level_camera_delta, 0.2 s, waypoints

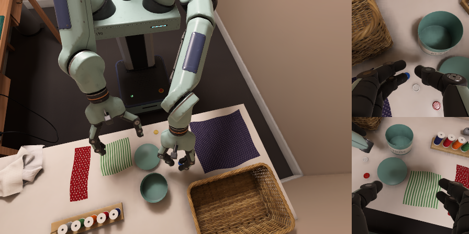R -162 578 148, 20 85 -49, -90 -4 -43, 117, tips 0 -71 177, 15 69 178, -15 69 178. L 45 625 75, 3 89 -45, -99 9 11, 15, tips 0 20 175, 15 -18 178, -15 -17 177. Camera 691, 6 92 39, 100 -7 0

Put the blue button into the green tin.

R500500500500500500501t500500500i500500500m500500500 L500505500500500500505t500502502i500498500m500496500
